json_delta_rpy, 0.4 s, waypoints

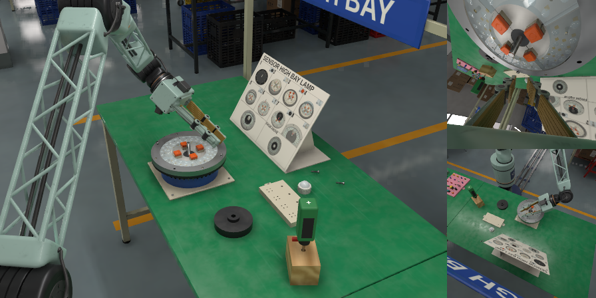R 563 -615 141, -71 -43 -55, 63 -73 -24, 34. Camera -592 -102 913, 76 -36 -54, -43 -90 -1

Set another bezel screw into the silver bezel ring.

{"arm": {"position": {"x": -83.8, "y": -117.2, "z": -17.8}, "rotation": {"roll": 16.2, "pitch": -12.7, "yaw": -8.8}}}
